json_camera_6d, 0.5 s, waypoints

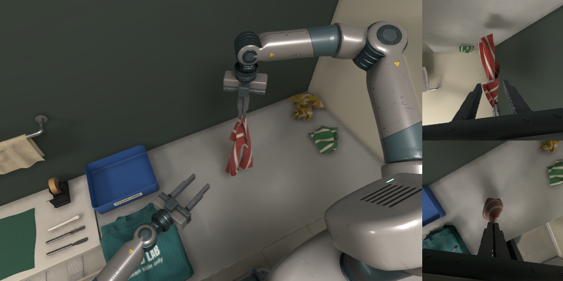R 110 -93 894, 4 60 80, 98 12 -14, 3. L -42 153 916, 61 -56 56, -79 -47 40, 55. Base. Camera 1119, -4 -61 -79
{"right": {"position": [0.110, -0.093, 0.894], "rotation": [0.185, -0.787, 0.589, 0.982, 0.123, -0.143], "gripper": 0.003}, "left": {"position": [-0.042, 0.153, 0.916], "rotation": [-0.041, 0.683, 0.729, -0.789, -0.470, 0.396], "gripper": 0.055}, "base": [0.000, 0.000, 0.000]}

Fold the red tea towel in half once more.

{"right": {"position": [0.112, -0.094, 0.895], "rotation": [0.184, -0.787, 0.589, 0.982, 0.123, -0.142], "gripper": 0.006}, "left": {"position": [-0.041, 0.153, 0.917], "rotation": [-0.041, 0.684, 0.729, -0.789, -0.470, 0.396], "gripper": 0.055}, "base": [0.000, 0.000, 0.000]}
